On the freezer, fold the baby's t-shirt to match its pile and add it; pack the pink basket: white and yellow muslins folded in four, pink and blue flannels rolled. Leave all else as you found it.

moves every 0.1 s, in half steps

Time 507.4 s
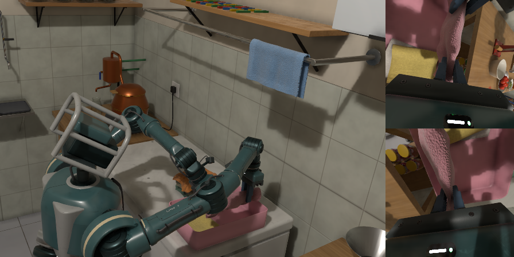C522 R566700568501600496450504587016e527660508 L540696552562578494547457423016e454642608

R499510494497500497500 L499508494498498499500
R501510496 L499508494
R501510496497498497500 L499508494498500499500
R501510496 L501508496
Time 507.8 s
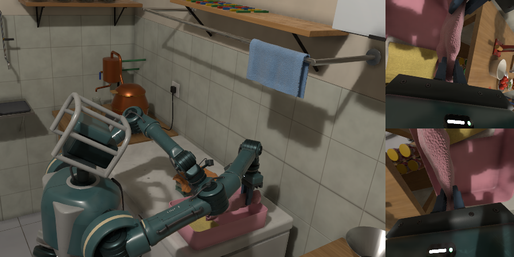C522 R566702567502600493450507586016e528660507 L540698551563578494547456424016e455642608

R503510497497500497500 L501508496497500500500
R503510497497500497500 L500508497
R501512498497500497500 L500508497498500499500
R503512497497500497500 L500510497497500497500
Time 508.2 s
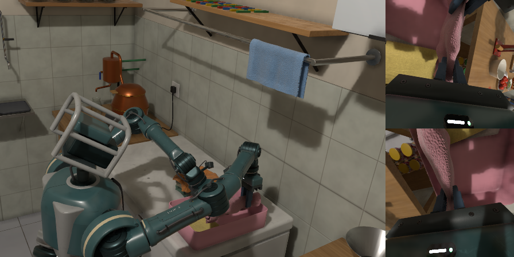C522 R566705566504600491450510586016e528661506 L540700550563577493547455424016e455643608

R503512497496500499500 L501510496
R501510498496500499500 L500508497
R501510498495500496500 L500508497498500499500
R501512498 L500510497
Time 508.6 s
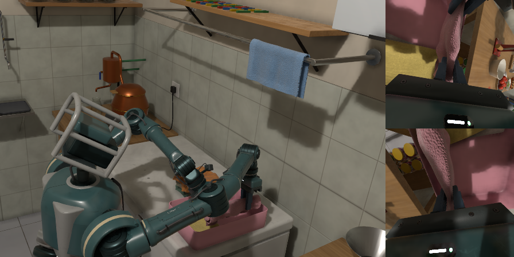C522 R567707565505599488451513586016e528662507 L541702549564576492547453425016e456644608

R501512498495498496500 L501510498498500499500
R503512497495498496500 L500510497
R501510498495500496500 L500508497498500499500
R501510498 L500508497
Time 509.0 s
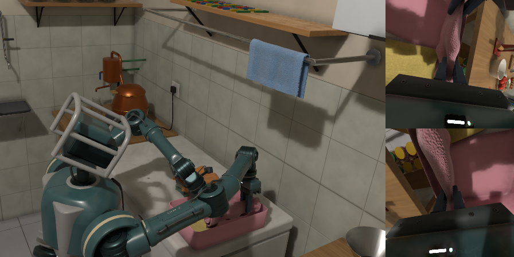C522 R567710565507599485451517585016e528663507 L541704549565576491546452425016e457645608

R500510500497500497500 L498510499497500500500
R501512498495500496500 L498510499
R501512498495500496500 L501510498498500499500
R501510498495500496500 L501510498
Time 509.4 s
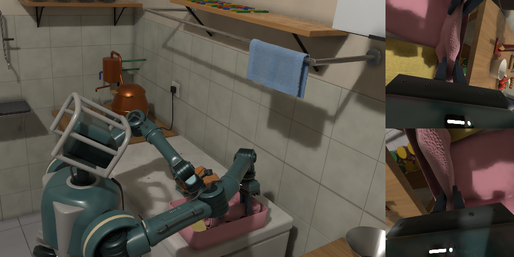C522 R567712565509598482451520585016e528663508 L541706549565576491546451426016e457646608

R500510500 L500510497498500499500
R500512500496500499500 L498510499
R501512498494500498500 L500510500
R502512501 L500510500
